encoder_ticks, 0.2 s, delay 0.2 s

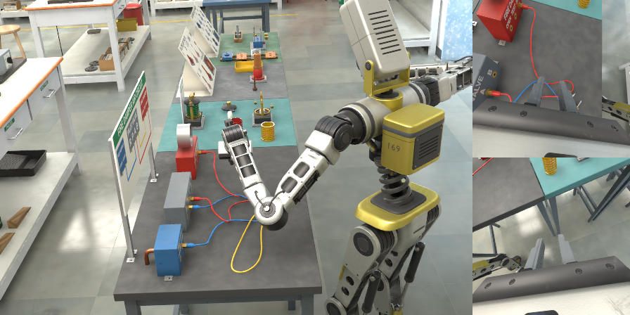R joints 76 94 -84 123 -84 43 -16, 410 -313 156, 49 41 -77, 64 -77 0, 28. L joints -1 52 19 124 -104 86 -18, 408 313 165, 49 -41 -77, -65 -76 -1, 28. Torso joints 462. Base. Camera -1005 1377 1088, 71 -53 -46, -62 -78 -6
2908,3116,1087,3446,1094,2540,1870,28,2041,2634,2263,3454,868,3021,1838,28,462,0,0,2048

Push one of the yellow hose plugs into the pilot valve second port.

2908,3116,1087,3446,1094,2540,1870,28,1971,2609,2284,3455,894,3011,1725,28,462,0,0,2048
